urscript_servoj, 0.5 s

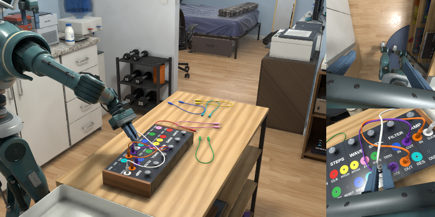R joints 27 79 -63 117 -151 94 -46, 315 -506 905, 5 -69 -73, -100 -8 0, 10. L joints -21 126 52 115 -48 96 -129, 330 252 1273, 0 0 -100, 0 -100 0, 110. Torso joints 481. Base. Camera -574 -1460 1621, 68 61 -41, 67 -74 1
servoj([0.4737, 1.3743, -1.0970, 2.0507, -2.6278, 1.6433, -0.8022]) # right
rq_move(231) # right
servoj([-0.3616, 2.1975, 0.9136, 2.0136, -0.8448, 1.6821, -2.2592]) # left
rq_move(0) # left
set_torso([0.481])
set_base([0.000, 0.000, 0.0000])

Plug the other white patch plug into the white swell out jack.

servoj([0.4698, 1.3715, -1.0984, 2.0396, -2.6313, 1.6219, -0.8008]) # right
rq_move(255) # right
servoj([-0.3628, 2.1996, 0.9137, 2.0116, -0.8444, 1.6818, -2.2599]) # left
set_base([0.000, 0.000, -0.0001])
